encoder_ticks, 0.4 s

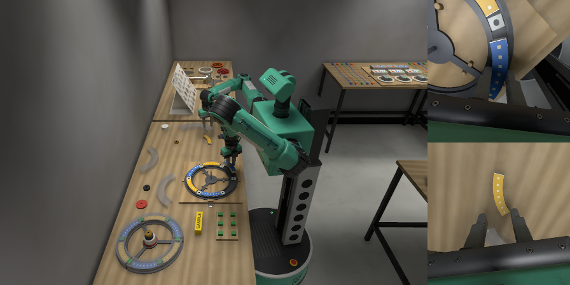R joints 100 93 -94 135 -86 94 -61, 358 -419 122, 0 0 -100, 98 22 0, 38. L joints 132 -7 -119 129 -67 42 -137, 285 -50 82, -1 1 -100, -95 -32 0, 23. Torso joints 596. Base. Camera 577 1145 1104, -13 -80 -58, -99 17 -1
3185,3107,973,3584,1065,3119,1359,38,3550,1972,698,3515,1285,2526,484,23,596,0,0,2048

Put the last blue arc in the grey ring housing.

3184,3107,973,3585,1063,3118,1359,38,3537,1945,670,3515,1245,2493,519,0,596,0,0,2048
